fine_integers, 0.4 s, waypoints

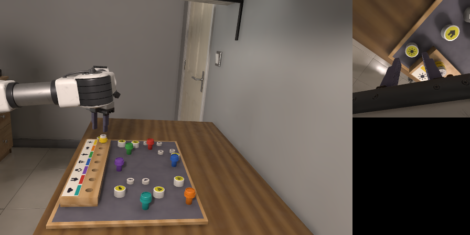R 648 236 78, 0 0 -100, 65 -76 0, 45. Base. Camera 478 -851 459, 41 87 -28, 91 -41 9
64830,23616,7817,-29473,-10786,-86,4531,0,0,0

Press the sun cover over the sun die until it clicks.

65093,23475,3225,-29477,-10768,-86,4531,-13,2,0
